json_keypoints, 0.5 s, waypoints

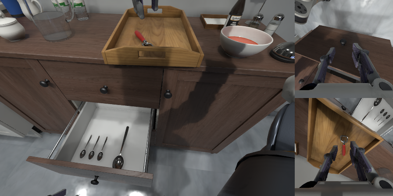R 464 -298 1010, 19 -21 -96, 22 96 -17, 36. L 322 158 554, 15 -56 -81, 66 67 -34, 50. Camera 140 -48 1099, 52 -40 -76, -61 -79 0
{"right": {"points": [441.3, -272.1, 1125.0, 457.8, -324.4, 1014.7, 470.1, -270.7, 1005.2]}, "left": {"points": [303.6, 225.1, 652.1, 344.8, 181.2, 542.6, 298.3, 134.3, 566.4]}}

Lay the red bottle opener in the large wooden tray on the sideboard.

{"right": {"points": [430.4, -268.1, 1131.3, 445.9, -320.2, 1020.7, 458.0, -266.5, 1011.2]}, "left": {"points": [303.3, 229.3, 657.8, 343.8, 184.3, 548.4, 296.9, 138.0, 572.5]}}
